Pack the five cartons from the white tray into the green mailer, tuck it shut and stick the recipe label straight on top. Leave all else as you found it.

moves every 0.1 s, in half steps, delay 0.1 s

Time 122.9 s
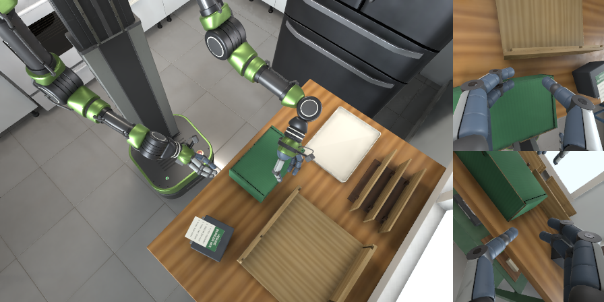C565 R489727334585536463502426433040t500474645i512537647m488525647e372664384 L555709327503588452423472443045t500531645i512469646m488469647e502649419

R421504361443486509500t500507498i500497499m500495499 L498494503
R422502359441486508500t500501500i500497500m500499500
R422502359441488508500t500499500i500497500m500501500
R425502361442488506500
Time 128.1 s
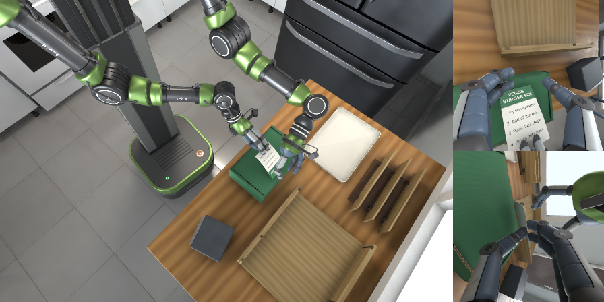C565 R537707350570535437526406477000t500492645i512504647m488505646e416657379 L555708328497587451423466445045t500531645i512469646m488469647e504648418

hold
hold
hold
hold
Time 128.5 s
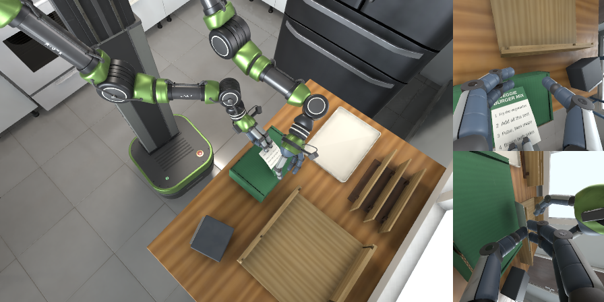C565 R539708352569537438528407475000t500492645i512504647m488505646e420655380 L555707328497587451423466445045t500531645i512469646m488469647e504648418

R497512505503500502500 L484506513
R494526508507502507500 L470516526
R492538512510502510500 L458528537
R488542514511502512500 L455534542
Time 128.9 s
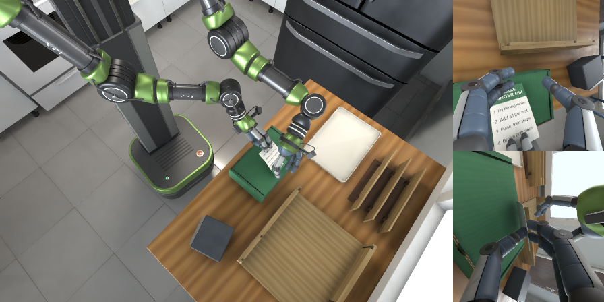C565 R539710352568540439530408473000t500492645i512504647m488505646e421655380 L553709330497587451423466445045t500531645i512469646m488469647e503649420

R487542513513502513500 L459540535
R487536513513502513500 L469544527
R490524508 L480544515
L489544509
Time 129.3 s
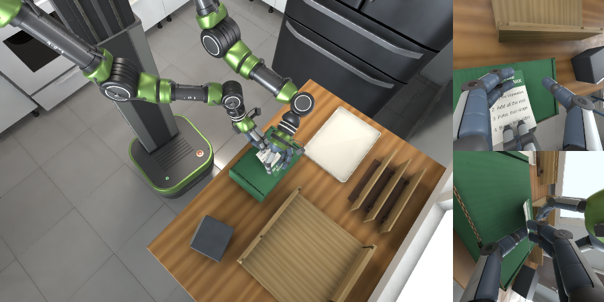C565 R538717354565548441535412467000t500492645i512504647m488505646e423654380 L548715335497587451423466446045t500531645i512469646m488469647e497654425

L492536504
L496526502
L496516502
hold
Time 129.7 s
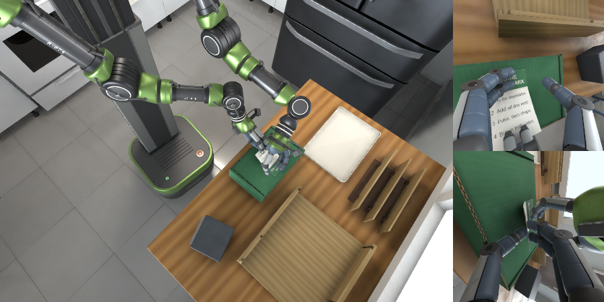C565 R537718355564550441537413466000t500492645i512504647m488505646e424654380 L547721336497587451423466446044t500531645i512469646m488470646e497654425

Lm500499501
hold
Lm500497502
hold
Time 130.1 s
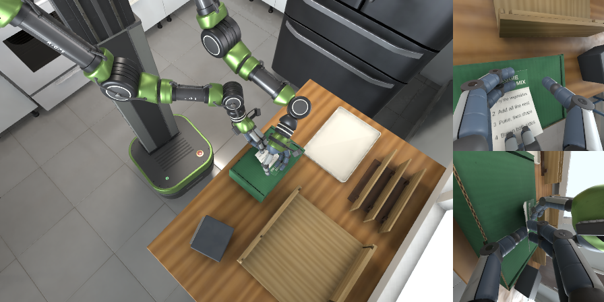C565 R537718355564550441537413466000t500492645i512504647m488505646e424653380 L547721336497587451423467445043t500531645i512469646m488472645e497653425

Lm500496502
Lm500495502
hold
R496498499 Lm500494502
hold
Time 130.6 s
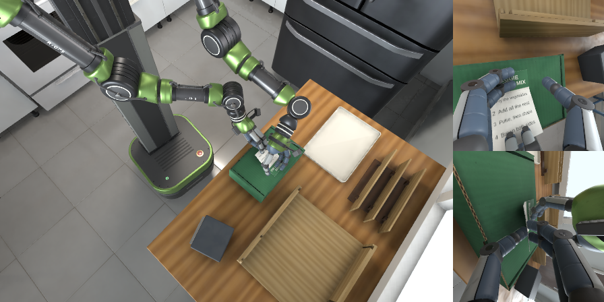C565 R537718355564550441537413466000t500492645i512504647m488505646e424654380 L547721336497587451423467445043t500531645i512469646m488472646e497653425

Lm500493502
hold
Lm500492503
hold
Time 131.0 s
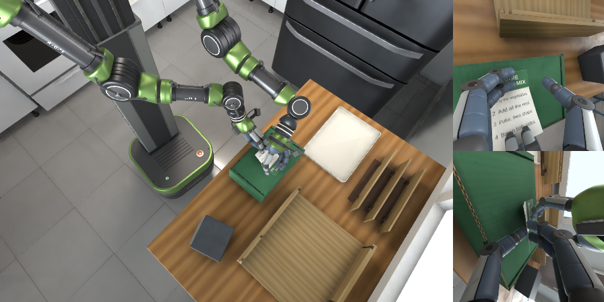C565 R537718355564550441537413466000t500492645i512504647m488505646e424654380 L547721336497587451423467445043t500531645i512469646m488472646e497654425

Lm500491503
R498496499t500505498i500496498m500496498
R498494499t500501500i500500501m500499500 Lm500490502
R499492497t500498500i500502500m500502500 L496508499
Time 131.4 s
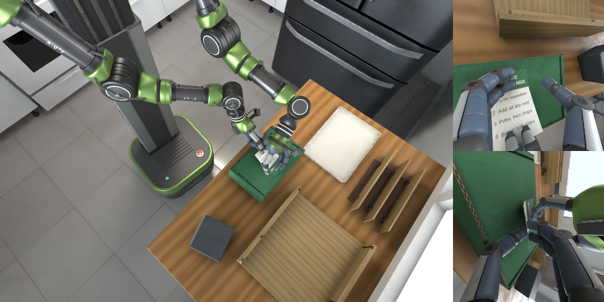C565 R537718354564550441537413466000t500492645i512504647m488505647e424654380 L547721336497587451423467445044t500531645i512469646m488471646e497654425

R501490496t500497500i500503500m500503500
R502490497t500496500i500504500m500504500 Lm500489502
Rt500492500i500510500m500510500
Rt500484500i500515500m500515500 Lm500488502
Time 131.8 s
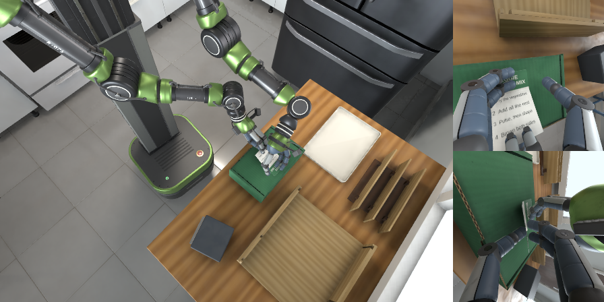C565 R537717354564550441537413466002t500488645i512507647m488507647e424653380 L547721336497587451423467445043t500531645i512469646m488472646e497653424

Rt500484499
R498498499t500486499m500508500 Lm500488502
Rt500492499 Lm500488502
Lm500487502
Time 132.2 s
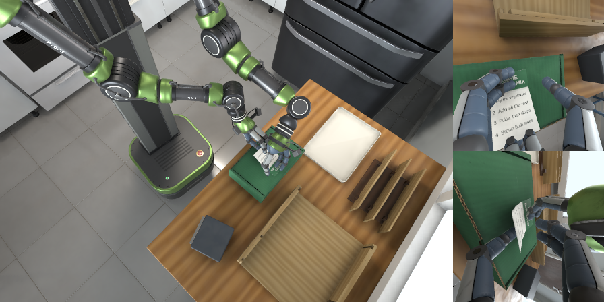C565 R537716354564550441537413466032t500472645i512521647m488521647e424653379 L547721336497587451423467445044t500531645i512469646m488471646e497653424

Rt500499500
Rt500502500 Lm500486503
R496498502t500503501
R492498504t500504501
